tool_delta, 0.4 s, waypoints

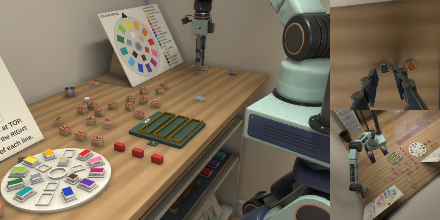R 152 384 1393, 0 100 1, 36 -1 93, 31. Base. Camera 435, 0 40 92, 100 0 0

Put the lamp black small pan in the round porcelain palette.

R502499524500500501500 B500500500
